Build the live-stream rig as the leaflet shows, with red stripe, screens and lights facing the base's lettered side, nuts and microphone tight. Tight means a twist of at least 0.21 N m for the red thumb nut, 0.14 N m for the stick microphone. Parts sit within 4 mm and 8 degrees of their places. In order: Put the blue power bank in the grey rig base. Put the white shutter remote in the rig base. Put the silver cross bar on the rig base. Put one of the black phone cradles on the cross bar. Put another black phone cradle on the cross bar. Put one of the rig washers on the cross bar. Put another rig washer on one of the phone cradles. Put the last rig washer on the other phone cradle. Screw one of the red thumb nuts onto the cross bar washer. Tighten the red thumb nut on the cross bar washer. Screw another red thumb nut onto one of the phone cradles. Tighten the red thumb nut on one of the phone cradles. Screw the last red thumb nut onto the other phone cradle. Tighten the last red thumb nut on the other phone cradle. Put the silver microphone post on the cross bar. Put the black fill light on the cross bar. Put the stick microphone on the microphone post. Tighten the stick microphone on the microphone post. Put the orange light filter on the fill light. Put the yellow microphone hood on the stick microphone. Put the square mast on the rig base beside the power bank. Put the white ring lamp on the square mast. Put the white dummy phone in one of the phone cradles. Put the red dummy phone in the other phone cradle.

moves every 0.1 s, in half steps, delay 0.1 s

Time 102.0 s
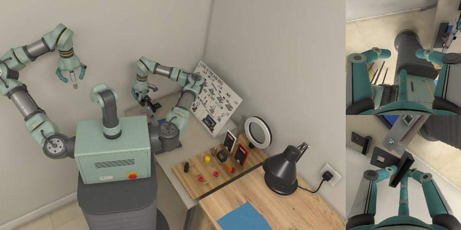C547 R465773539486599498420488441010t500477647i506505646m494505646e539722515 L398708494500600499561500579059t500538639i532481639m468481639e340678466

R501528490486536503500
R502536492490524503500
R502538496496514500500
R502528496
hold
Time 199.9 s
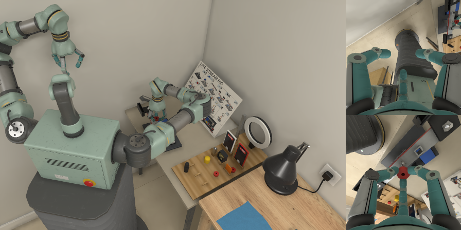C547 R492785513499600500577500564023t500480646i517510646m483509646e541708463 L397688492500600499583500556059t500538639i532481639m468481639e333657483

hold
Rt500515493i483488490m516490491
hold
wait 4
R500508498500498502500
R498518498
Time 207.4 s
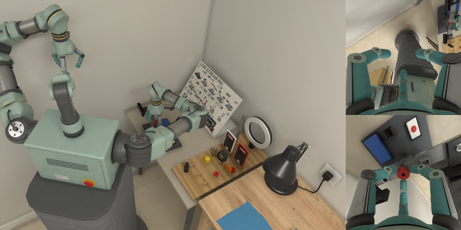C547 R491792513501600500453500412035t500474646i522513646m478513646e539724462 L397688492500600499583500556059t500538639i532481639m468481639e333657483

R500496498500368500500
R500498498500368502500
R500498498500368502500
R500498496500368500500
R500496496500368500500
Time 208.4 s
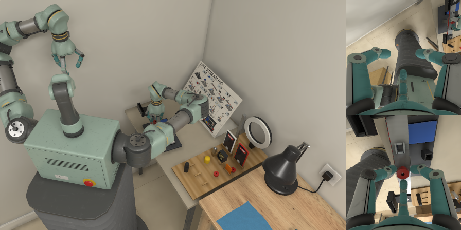C547 R492791513500600500599500488035t500474646i522513646m478513646e539711465 L397688492500600499583500556059t500538639i532481639m468481639e333657483

R500496498500368500500
R498496496500368500500
R500496496500368500500
R500498496500368500500
R500498498500368500500
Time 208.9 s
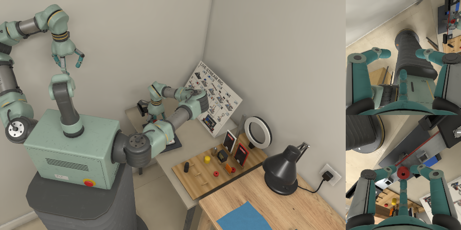C547 R491792513500600500566500575035t500474646i522513646m478513646e538705467 L397688492500600499583500556059t500538639i532481639m468481639e333657483

R500498498500368500500
R498496500500390500500
R500498498500432500500
hold
hold
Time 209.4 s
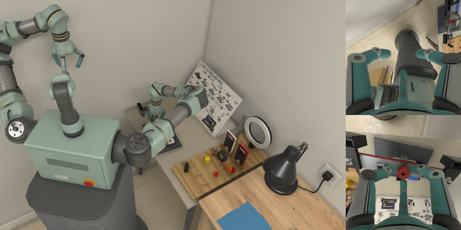C547 R491792513500600500488500599035t500474646i522513646m478513646e536701468 L397688492500600499583500556059t500538639i532481639m468481639e333657483

Rt500508500i494496500m506496500
Rt500511500i491494500m510494500
Rt500506500i495497500m505497500
Rt500502498i496498498m503498498
R500498498t500506496i491494494m508495495
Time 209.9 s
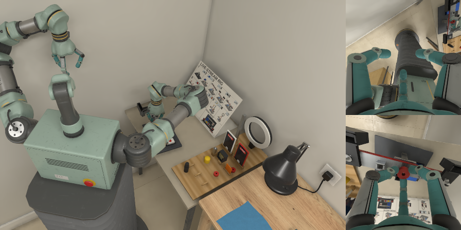C547 R491791513500600500485500599025t500480648i519511648m483510647e536701468 L397688492500600499583500556059t500538639i532481639m468481639e333657483

Rt500506496m507496495
Ri492495495
Rm506497497
R500496498500522500500i492496497
R500494498500564500500
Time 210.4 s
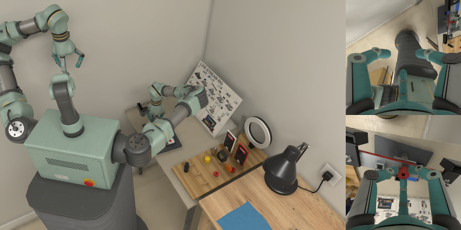C547 R491792513500600500485500599024t500480646i518510646m483510645e536701468 L397688492500600499583500556059t500538639i532481639m468481639e333657483

R500496498500602500500
R500496498500624500500
R500496498500630500500
R500496498500632500500
R500496498500632500500
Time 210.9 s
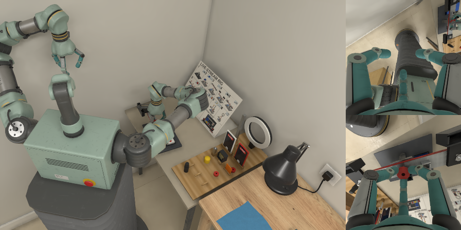C547 R491792513500600500549501587025t500480646i518510646m483510646e537704467 L397688492500600499583500556059t500538639i532481639m468481639e333657483

R500496498500632500500
R500496498500632500500
R500496498500632500500e504534494
R500496498500634498500m505495497
R500496498500634498500
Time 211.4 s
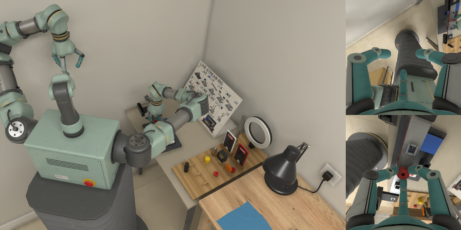C547 R491792513499600500600501509024t500479646i518510646m483510646e539709465 L397688492500600499583500556059t500538639i532481639m468481639e333657483

R500496498500632498500
R500496496502632500500
R500496496502632500500
R500496498500632500500
R500496498500632500500
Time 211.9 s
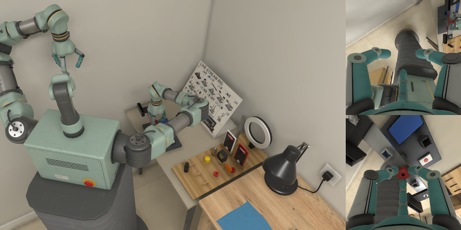C547 R491792513500600500564500423024t500480646i517510646m482510646e540716464 L397688492500600499583500556059t500538639i532481639m468481639e333657483

R500496498500632500500
R500496498500632500500
R500496498500632500500t500505498m507496497
R500496498500634500500
R500496498500634498500
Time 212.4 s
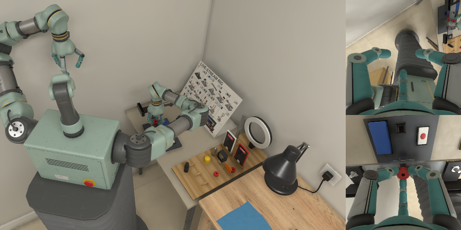C547 R491792513500600500473500404024t500480646i517510646m482510646e540722462 L397688492500600499583500556059t500538639i532481639m468481639e333657483

R500496498500632498500i493495496
R500496498500632500500
R500496498500632500500
R500496498500632500500i492496496
R500496498500610500500
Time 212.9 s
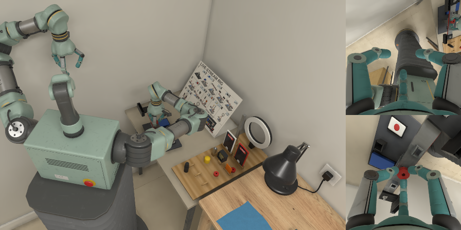C547 R491792513500600500405500469025t500480645i518510646m483511646e539729460 L397688492500600499583500556059t500538639i532481639m468481639e333657483

R500496498500568500500m507494496
hold
Rm506495497
hold
hold
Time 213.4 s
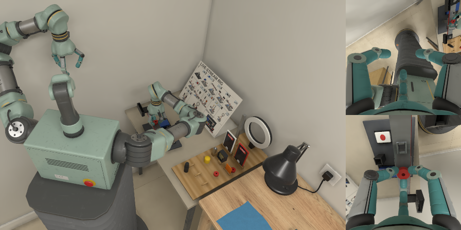C547 R491792513500600500401500517026t500479646i519510646m483511646e538732460 L397688492500600499583500556059t500538639i532481639m468481639e333657483

Rt500502499i496498498m503497499
Rt500499500i500500501m501500500
Rt500498500i501501500m499501500
Rt500497500i502501500m498501500
hold
Rt500499500
Ri501501500m498501500
Rt500499500m498501500
R500498498500478500500t500498501i501501500m497501500
R500498498500436500500i501501500
R500498498500398500500
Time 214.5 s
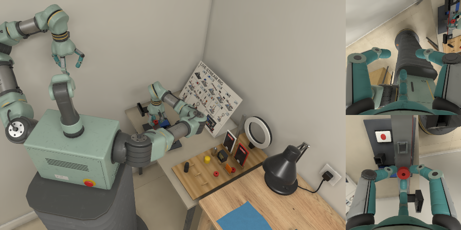C547 R491792513500600500401500511034t500475646i522512646m479513646e538732460 L397688492500600499583500556059t500538639i532481639m468481639e333657483

R500498496500376500500t500499500
R500496498502370500500
R500496498502368500500
R500496498500368500500
R500496496500368500500
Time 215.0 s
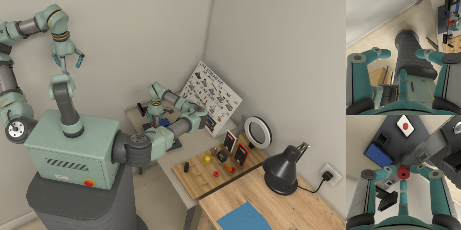C547 R491792513500600500430500429035t500474646i522513646m478513646e539725461 L397688492500600499583500556059t500538639i532481639m468481639e333657483

R500496496500368500500
R500498496500368500500
R500498498500368500500
R500498498500368500500
R500496498500368500500
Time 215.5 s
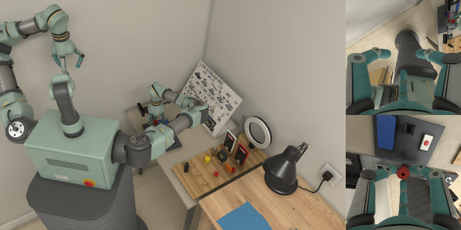C547 R491792513500600500519500402036t500474646i522513646m478513646e540718463 L397688492500600499583500556059t500538639i532481639m468481639e333657483

R500498498500368500500e494482508
R500496498500368500500
R500498496500368500500
R500496498500368502500
R500498498500368500500
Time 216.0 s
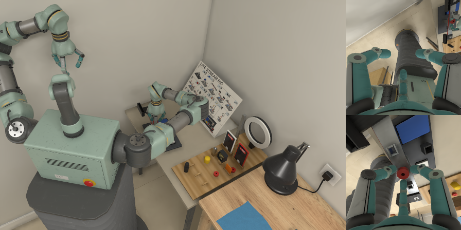C547 R492792513500600500592500460036t500474646i522513646m478513646e539713464 L397688492500600499583500556059t500538639i532481639m468481639e333657483

R500496498500368500500
R500498498500368500500
R498496498500368500500
R500498498500368500500
R500496498500368500500
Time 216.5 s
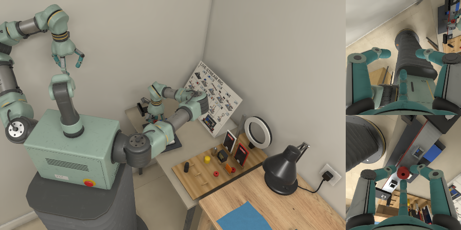C547 R491792513500600500585500553036t500474646i522513646m478513646e538708466 L397688492500600499583500556059t500538639i532481639m468481639e333657483

R500498496500368500500
R500496498500368500500
R500498496500368500500
R500496498500392500500
R500498498500432500500
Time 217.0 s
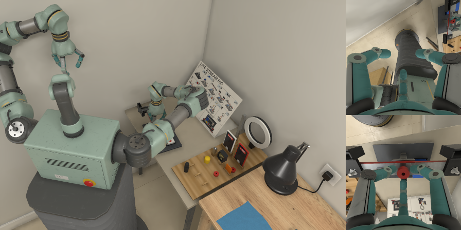C547 R492792513500600500505500600036t500474646i522513646m478513646e537703467 L397688492500600499583500556059t500538639i532481639m468481639e333657483

hold
hold
Rt500508500i493496500m506496500
Rt500511500i490494500m509494500
Rt500510500m509495500
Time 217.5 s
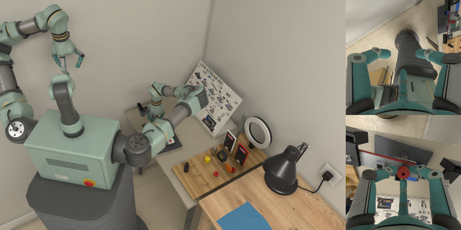C547 R492792513500600500484500599029t500478647i519511647m480511646e536701468 L397688492500600499583500556059t500538639i532481639m468481639e333657483

Rt500502498i497498497m502499498
Rt500505496i492495494m506497495
Rt500507495i489493493m509495494
Rt500506497i492495496m506497497
hold
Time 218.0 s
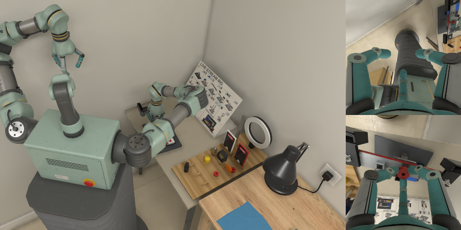C547 R492792513500600500485500599024t500479646i518510646m483509645e536701468 L397688492500600499583500556059t500538639i532481639m468481639e333657483

R500496496500524500500
R500496498500564500500
R500496498500602500500
R500496498500624500500
R500496498500630500500
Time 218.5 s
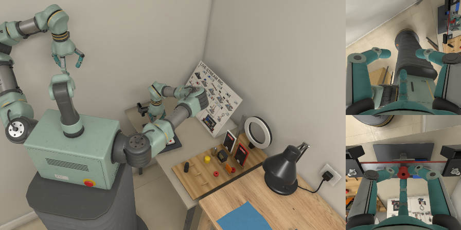C547 R492792513500600500523500597024t500479646i518510646m483510645e537703467 L397688492500600499583500556059t500538639i532481639m468481639e333657483

R500496498500632500500
R500496498500632500500
R500496498500632500500
R500496498500632500500
R500496498500634500500
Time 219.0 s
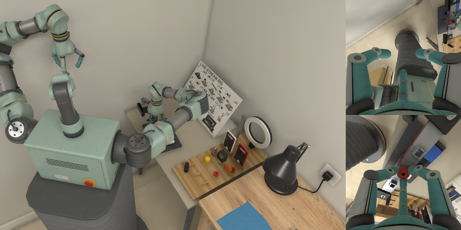C547 R491792513499600500593501537024t500479646i518510646m483510645e538707466 L397688492500600499583500556059t500538639i532481639m468481639e333657483

R500496498500634498500t500507497i491495496m506496497
R500496498500632498500i492495496
R500496498500632498500t500506497m505497497
R500496498502632500500i493495496
R500496498502632500500m506497497
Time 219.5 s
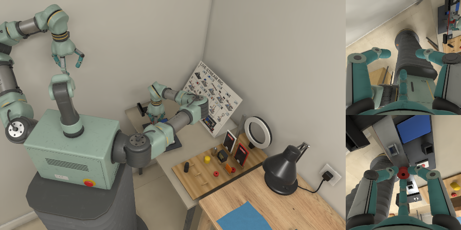C547 R491792513500600500583500444024t500479646i517510646m482509645e539712465 L397688492500600499583500556059t500538639i532481639m468481639e333657483

R500496498500632500500t500506498
R500496498500632500500e498536494
R502496498500634500500
R502496498500634500500
R502496498500632500500
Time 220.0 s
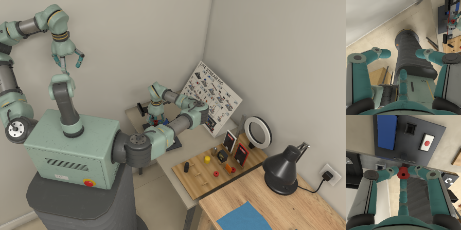C547 R491792513500600500501500400024t500479646i517510646m482510645e540719463 L397688492500600499583500556059t500538639i532481639m468481639e333657483

R500496498500632498500
R500496498500632498500t500507497i491494496m508495497
R500496498500632500500t500508497i490493495m509494496
R502496498500632500500t500509496i489492494
R502496496500632500500t500507497i491493495m507495496
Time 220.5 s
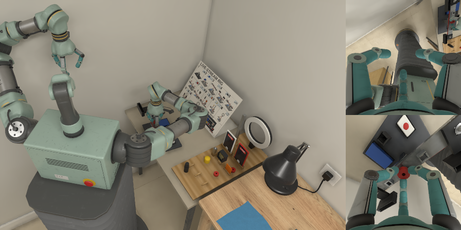C547 R491792513500600500418500443024t500480646i518510646m483510645e539726461 L397688492500600499583500556059t500538639i532481639m468481639e333657483

R500496496500632500500t500505498i493495496m505496498
R500496496500610500500t500506498i491494496m506495497
R500496496500568500500t500507497i490493495m508494496
Rt500505497i492495496m505496497
hold
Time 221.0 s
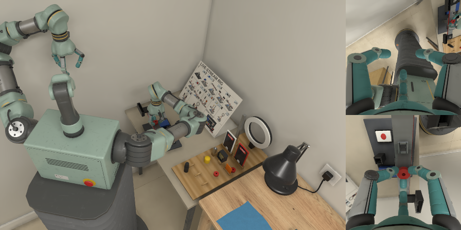C547 R491792513500600500401500516024t500480646i518510646m483510646e538732460 L397688492500600499583500556059t500538639i532481639m468481639e333657483

Rt500506497i491493495m507495496
Rt500507497i490493495m508494496
Rt500504499i494495497m505497498
Rt500501499i498499499m502499499
Rt500499500i501501500m499501500
Rt500498500i502501500m498501500
Rt500498500i502501500m498501500
hold
R500498498500494500500
R500498498500458500500i502501500
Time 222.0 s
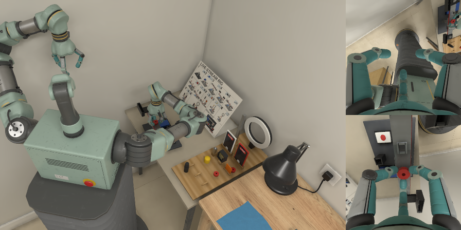C547 R492792513500600500401500517030t500477646i520512646m480511646e538732460 L397688492500600499583500556059t500538639i532481639m468481639e333657483

R500498498500416500500t500498500m499501500
R500498498500384500500t500498501m498501501
R500496498500372500500
R500496498500368500500m499501501
R500496498500368500500t500499500i501500500m499501500
